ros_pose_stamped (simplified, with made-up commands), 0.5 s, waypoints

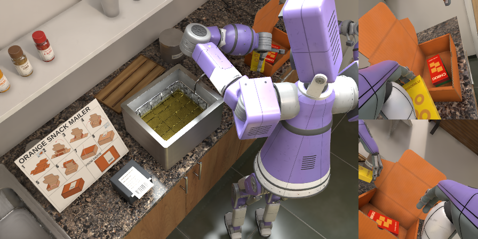R 473 -242 1111, 29 28 -91, 65 64 41, 73, tips 15 3 125, 21 91 125, 4 91 125, -13 91 122. L 421 7 1059, -1 0 -100, -94 33 0, 96, tips 15 22 118, 22 -113 120, 5 -112 123, -12 -113 119. Base. Camera -628 505 2234, 55 -7 -83, -13 -99 -1
right_pose: {position: {x: 0.4732, y: -0.2416, z: 1.1114}, orientation: {x: 0.378, y: 0.902, z: 0.192, w: 0.083}}
right_gripper: {position: 0.0727}
right_thumb: {thumb_x: 0.0148, thumb_y: 0.0028, thumb_z: 0.1246}
right_index: {index_x: 0.0209, index_y: 0.0905, index_z: 0.1254}
right_middle: {middle_x: 0.0041, middle_y: 0.0905, middle_z: 0.1254}
right_ring: {ring_x: -0.0129, ring_y: 0.0910, ring_z: 0.1216}
left_pose: {position: {x: 0.4212, y: 0.0072, z: 1.0588}, orientation: {x: 0.577, y: -0.816, z: 0.000, w: 0.004}}
left_gripper: {position: 0.0960}
left_thumb: {thumb_x: 0.0149, thumb_y: 0.0221, thumb_z: 0.1179}
left_index: {index_x: 0.0218, index_y: -0.1126, index_z: 0.1205}
left_middle: {middle_x: 0.0047, middle_y: -0.1121, middle_z: 0.1226}
left_ring: {ring_x: -0.0123, ring_y: -0.1126, ring_z: 0.1185}
base: {forward: 0.0000, left: 0.0000, turn_left: 0.000}

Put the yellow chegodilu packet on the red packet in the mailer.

right_pose: {position: {x: 0.4732, y: -0.2413, z: 1.1115}, orientation: {x: 0.378, y: 0.902, z: 0.192, w: 0.083}}
right_gripper: {position: 0.0726}
right_thumb: {thumb_x: 0.0149, thumb_y: 0.0029, thumb_z: 0.1247}
right_index: {index_x: 0.0208, index_y: 0.0907, index_z: 0.1254}
right_middle: {middle_x: 0.0042, middle_y: 0.0907, middle_z: 0.1254}
right_ring: {ring_x: -0.0128, ring_y: 0.0912, ring_z: 0.1216}
left_pose: {position: {x: 0.5063, y: -0.0789, z: 1.0378}, orientation: {x: 0.507, y: -0.862, z: 0.005, w: 0.002}}
left_thumb: {thumb_x: 0.0128, thumb_y: 0.0091, thumb_z: 0.1219}
left_index: {index_x: 0.0215, index_y: -0.1032, index_z: 0.1237}
left_middle: {middle_x: 0.0052, middle_y: -0.1040, middle_z: 0.1245}
left_ring: {ring_x: -0.0123, ring_y: -0.1116, ring_z: 0.1186}
base: {forward: 0.0000, left: -0.0002, turn_left: 0.000}
